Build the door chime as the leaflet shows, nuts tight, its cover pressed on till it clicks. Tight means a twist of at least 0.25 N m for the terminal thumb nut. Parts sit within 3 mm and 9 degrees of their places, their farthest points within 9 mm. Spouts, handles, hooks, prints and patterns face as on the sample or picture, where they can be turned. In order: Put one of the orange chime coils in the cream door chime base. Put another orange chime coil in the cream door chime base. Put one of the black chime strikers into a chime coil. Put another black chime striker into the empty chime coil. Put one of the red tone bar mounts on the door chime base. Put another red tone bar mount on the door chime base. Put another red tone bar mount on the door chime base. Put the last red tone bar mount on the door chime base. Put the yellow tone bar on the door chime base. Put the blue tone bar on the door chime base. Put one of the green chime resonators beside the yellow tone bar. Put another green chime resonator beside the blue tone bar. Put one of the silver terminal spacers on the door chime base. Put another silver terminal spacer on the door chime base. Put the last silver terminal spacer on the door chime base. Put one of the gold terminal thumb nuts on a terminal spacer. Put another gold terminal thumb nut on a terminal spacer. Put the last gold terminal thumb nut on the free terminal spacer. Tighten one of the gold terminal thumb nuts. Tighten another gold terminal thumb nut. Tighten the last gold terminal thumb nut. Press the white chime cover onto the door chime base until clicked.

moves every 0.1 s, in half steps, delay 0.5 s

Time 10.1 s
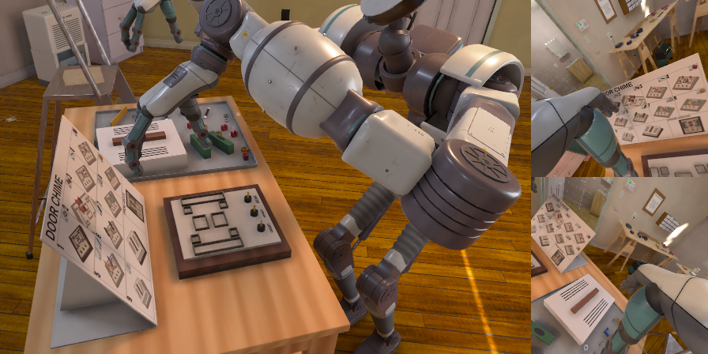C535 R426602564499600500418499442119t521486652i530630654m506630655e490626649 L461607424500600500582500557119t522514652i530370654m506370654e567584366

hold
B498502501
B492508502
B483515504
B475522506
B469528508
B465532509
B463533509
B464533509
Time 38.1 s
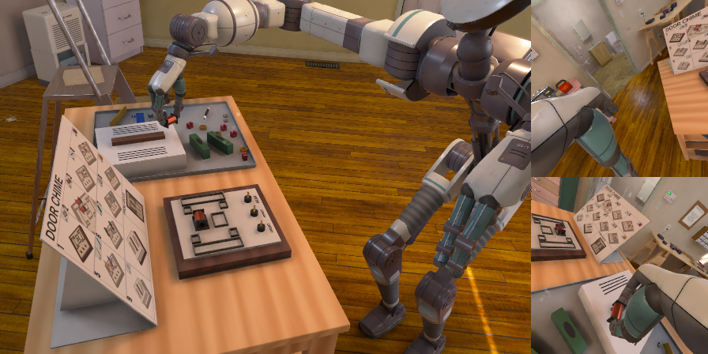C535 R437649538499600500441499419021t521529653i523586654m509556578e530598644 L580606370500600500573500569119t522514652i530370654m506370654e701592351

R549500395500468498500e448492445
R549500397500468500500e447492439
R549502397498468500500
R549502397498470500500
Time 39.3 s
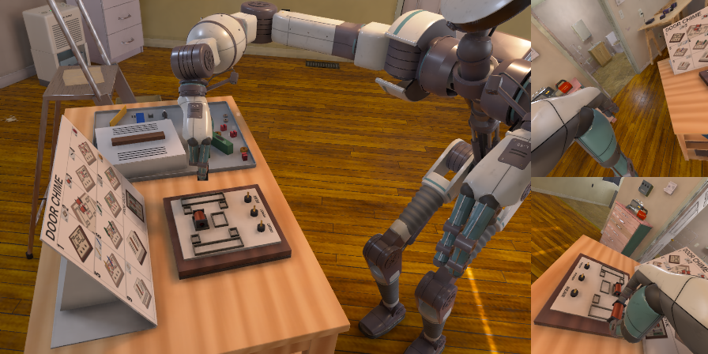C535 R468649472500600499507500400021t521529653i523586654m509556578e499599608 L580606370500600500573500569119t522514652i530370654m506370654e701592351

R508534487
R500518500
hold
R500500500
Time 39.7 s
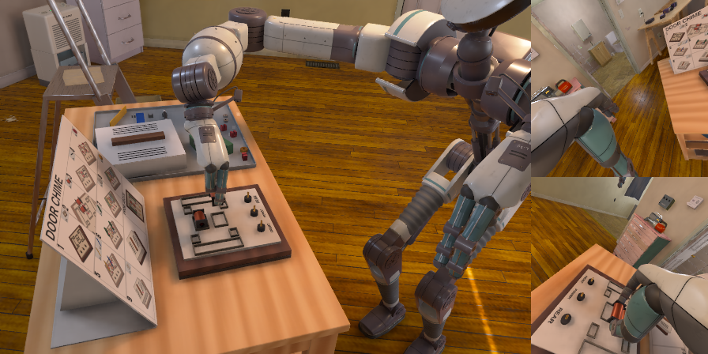C535 R477653454500600499526499403021t521529653i523586654m509556578e491599590 L580607370500600500573500569119t522514652i530370654m506370654e701592351

hold
hold
hold
R500510502502500502500
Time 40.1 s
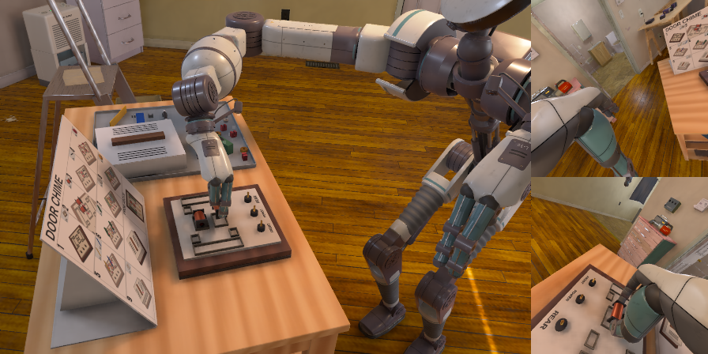C535 R479658451500600499530499405021t521529653i523586654m509556578e490601586 L580607370500600500573500569119t522514652i530370654m506370654e701592351

R500520502
R500524502
R500518502500502500500
R500514500
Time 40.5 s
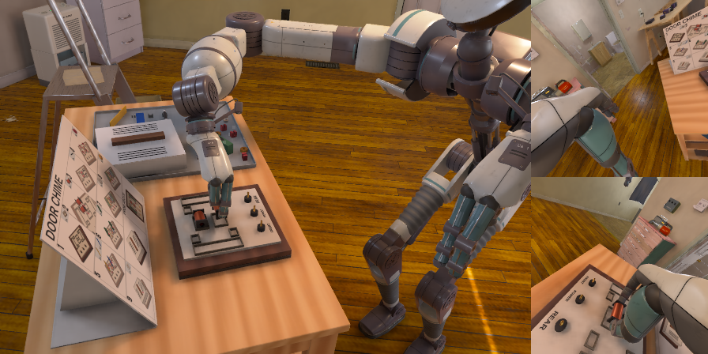C535 R479658450500600498530499405021t521529653i523586654m509556578e490602586 L580607370500600500573500569119t522514652i530370654m506370654e701592351

R500512500
hold
hold
hold
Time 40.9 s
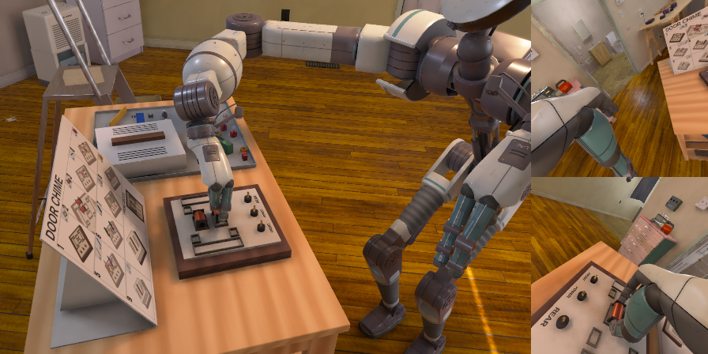C535 R479662451499600499530500404021t521529653i523586654m509556578e490603586 L580607370500600500573500569119t522514652i530370654m506370654e701592351

R500502500t501507499i501493499
Rt500499500i500499500
Ri500501500
Rt500499500
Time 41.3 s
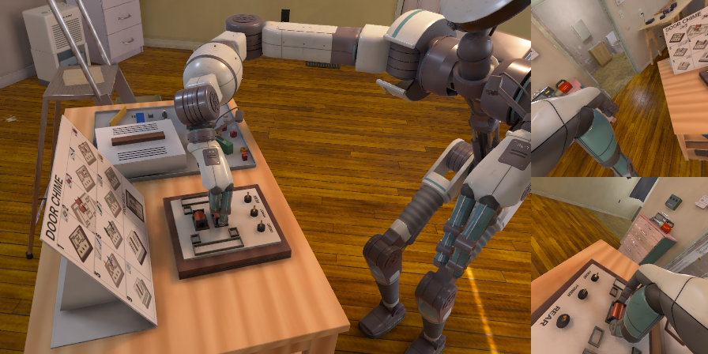C535 R479664451499600499529500404021t522530653i523586654m509556578e490604586 L580607370500600500573500569119t522514652i530370654m506370654e701592351

Rt500499500i500501500
Rt500499500
Rt500497500i499503500
hold
Ri500502500m500500501
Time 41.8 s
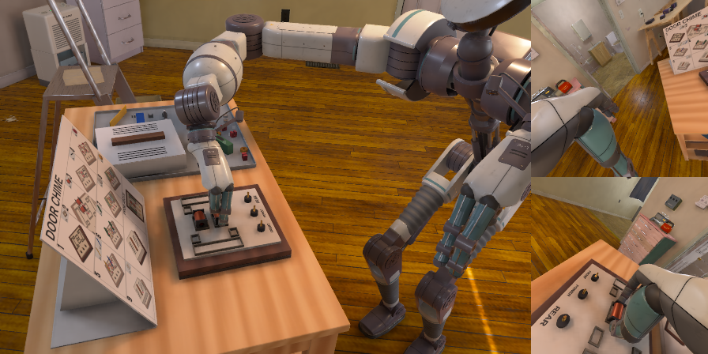C535 R479664451499600499529500404023t521528653i523588654m509556578e490604586 L580607370500600500573500569119t522514652i530370654m506370654e701592351

Rt500498500i500501500m500499506
Ri500501500m500498509
Rm500498509
Rm500500507
Ri500501500m500501506
hold
R500494500
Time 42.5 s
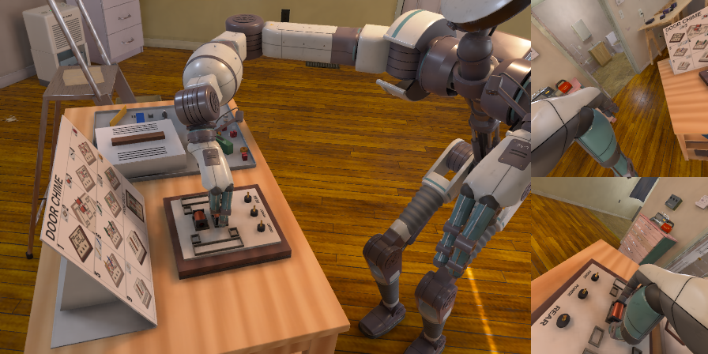C535 R479664451499600499529500404028t521525653i522591654m509555580e490604586 L580607370500600500573500569119t522514652i530370654m506370654e701592351

R500488500
R500480500
R500476500
R498480502
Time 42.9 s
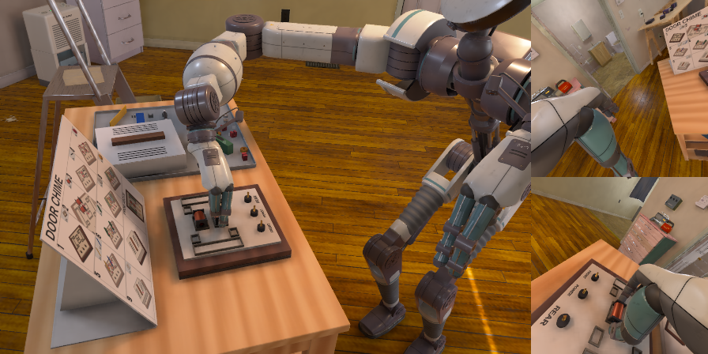C535 R479664451499600499529500404028t521524653i522592655m509554590e490604586 L580607370500600500573500569119t522514652i530370654m506370654e701592351

R500490502
R500498500
hold
hold
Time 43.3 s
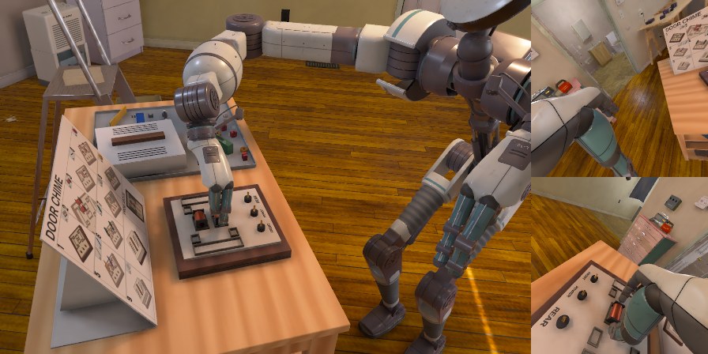C535 R479662451499600499529500404029t521524653i522592655m509555593e490603586 L580607370500600500573500569119t522514652i530370654m506370654e701592351

Rt500498501i499502501
Rt500491502i499511502
Rt500478502i499523501
Rt500470500i500531498
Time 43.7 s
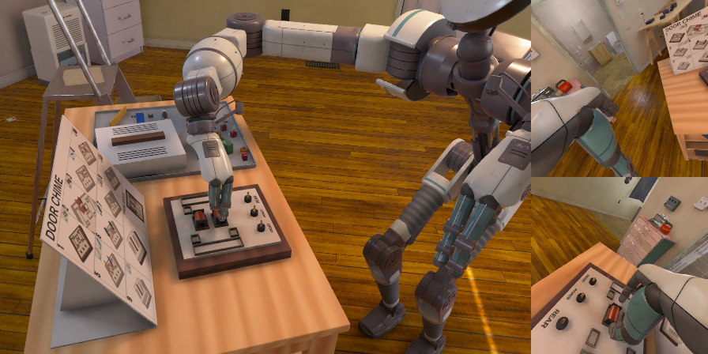C535 R479659451499600499529500404029t521524653i522592655m509555593e490602586 L580607370500600500573500569119t522514652i530370654m506370654e701592351

Rt501473497i501525496
Rt500482497i501514497
hold
Rt500497499
hold
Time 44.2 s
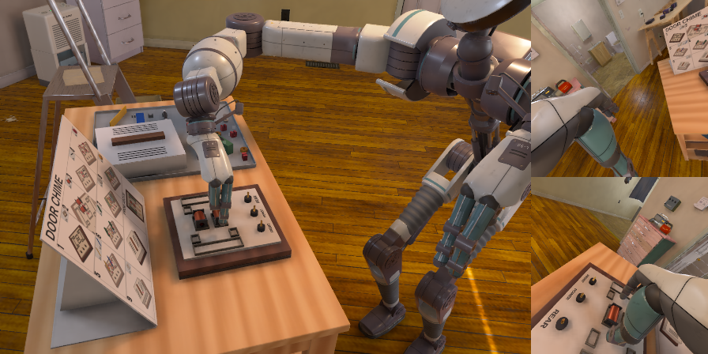C535 R479659451499600499529500404052t521509655i521609656m509555593e490602586 L580607370500600500573500569119t522514652i530370654m506370654e701592351

R497494508500502500500t500506502i500496502
R491482523500508500500t500509502i500492502e507484523
R482476544500514500500t500511501i500490501
R474476563500520500500t500511500i500490501
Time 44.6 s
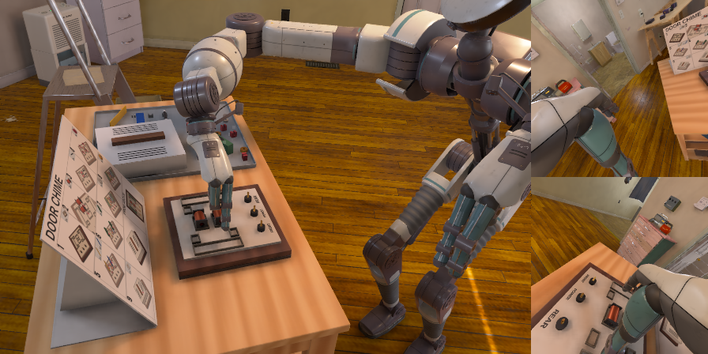C535 R479659451499600499529500404085t521486652i522628653m509555593e490602586 L580607370500600500573500569119t522514652i530370654m506370654e701592351

R466480580500526500500t500510500i500490500
R462484594500530500500t500509500i500490500
R460488600500532500500t500510500i500490500e546490588
R459490602500532500500t500509497i500489494e550490587
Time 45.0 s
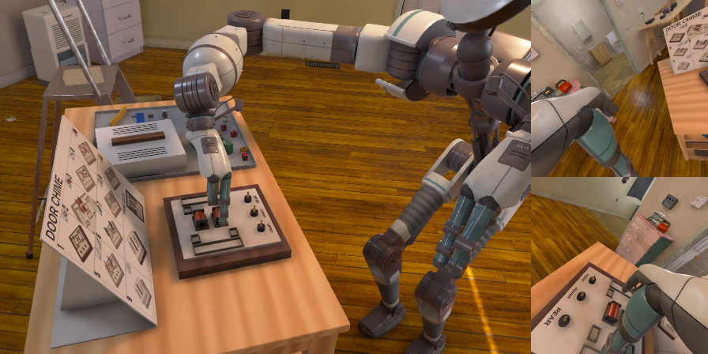C535 R477657454499600499525500403075t521493654i522623655m509555593e490601588 L580607370500600500573500569119t522514652i530370654m506370654e701592351

R459492602500532500500t501510492i501489489e552492583
R461496602502532500500t502509487i502490484
R457496602502534500500t502509483i502492486
R458498600500534500500t501508487i502491491
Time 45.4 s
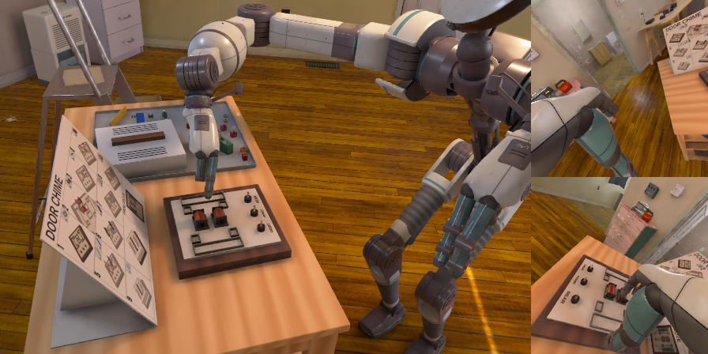C535 R470653472499600499506499400056t521506654i522610655m509555593e497600604 L580607370500600500573500569119t522514652i530370654m506370654e701592351

R459500600500532500500t501508492i502491496
R459500602500532500500t500509497i501491499
R459498602500532500500t500509499i501495500
R459502602502534500500i501495500
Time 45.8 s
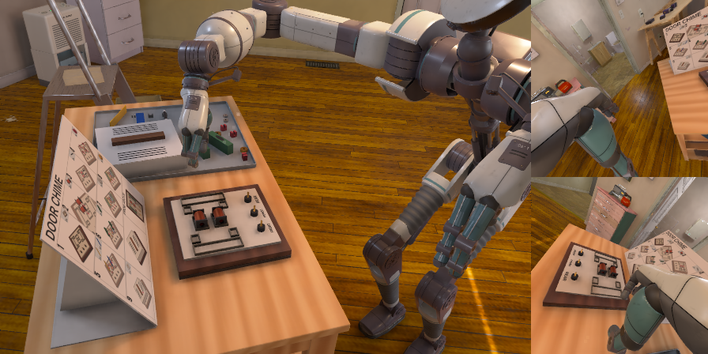C535 R462652493499600500482499402035t523519644i523594641m509555593e508598622 L580607370500600500573500569119t522514652i530370654m506370654e701592351

R459504602502534500500t500506500i500496500
R457504602502532500500t500497499i500498499
R457504602502532500500t501504498i501491497m500500498e546504536
R459506602500534500500t500499500i500499500m499500500e542506533
